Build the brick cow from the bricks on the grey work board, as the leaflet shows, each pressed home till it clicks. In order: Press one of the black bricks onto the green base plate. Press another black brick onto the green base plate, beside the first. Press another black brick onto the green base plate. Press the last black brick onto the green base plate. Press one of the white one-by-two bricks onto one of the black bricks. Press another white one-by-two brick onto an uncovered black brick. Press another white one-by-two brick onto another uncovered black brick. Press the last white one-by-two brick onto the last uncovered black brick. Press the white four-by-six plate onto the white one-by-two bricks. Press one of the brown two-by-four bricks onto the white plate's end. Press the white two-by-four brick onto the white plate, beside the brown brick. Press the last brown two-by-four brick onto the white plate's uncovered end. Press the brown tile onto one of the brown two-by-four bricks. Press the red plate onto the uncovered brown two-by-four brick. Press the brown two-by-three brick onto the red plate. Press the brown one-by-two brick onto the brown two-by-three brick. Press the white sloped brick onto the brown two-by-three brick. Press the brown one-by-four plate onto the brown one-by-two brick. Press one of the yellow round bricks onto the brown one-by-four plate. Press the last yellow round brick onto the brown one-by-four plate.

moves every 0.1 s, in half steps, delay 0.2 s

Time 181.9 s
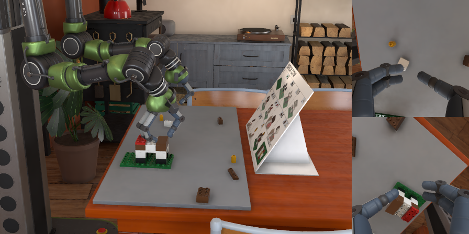C519 R491620544498600500415498448042t500470630i512529631m488529631e402575576 L504630662496600499600504497025t500522630i512479631m488479631e407576690

R584564399496572500500 L662542508502486508500
R583562402496568500500 L632534507501488506500
R578558409496564500500 L597524504
R562544426497552499500 L555512504500494500500
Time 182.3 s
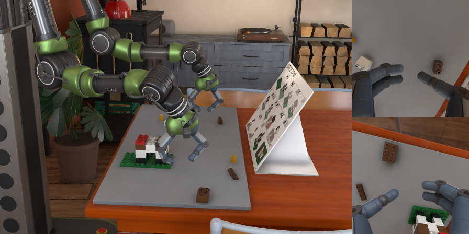C519 R505631528497600500401497484042t500470630i512529631m488529631e415573569 L532637663490600499599510504025t500522630i512479631m488479631e436570683

R544530448497538499500
R524516471499522498500 L505500502499498498500
hold
hold
